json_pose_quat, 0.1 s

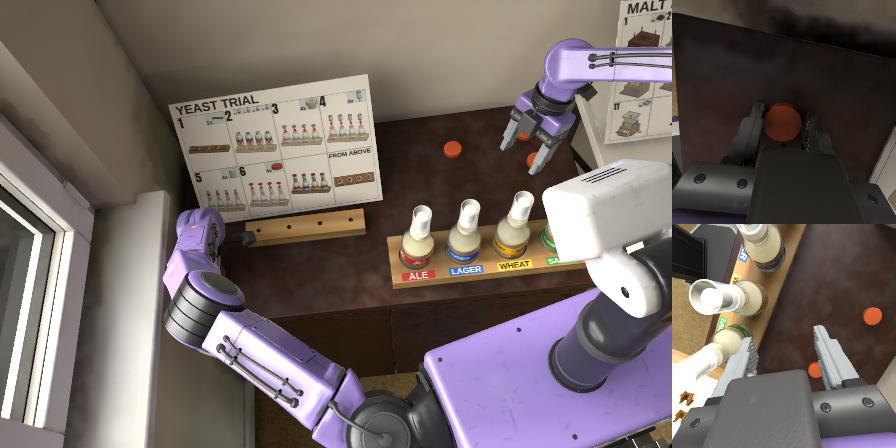R 470 -189 230, -10 28 -96, 95 31 -1, 64. L 570 470 17, 5 17 -98, 97 -25 0, 44. Base. Camera -49 258 1193, 47 -6 -88, -33 -94 -11
{"right": {"position": [0.470, -0.189, 0.230], "rotation": [0.123, -0.581, -0.800, -0.084], "gripper": 0.064}, "left": {"position": [0.570, 0.470, 0.017], "rotation": [0.053, -0.789, -0.608, -0.072], "gripper": 0.044}, "base": [0.000, 0.000, 0.000]}

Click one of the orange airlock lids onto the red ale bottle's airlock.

{"right": {"position": [0.520, -0.199, 0.198], "rotation": [0.096, -0.688, -0.713, -0.090]}, "left": {"rotation": [0.053, -0.789, -0.608, -0.071], "gripper": 0.013}}
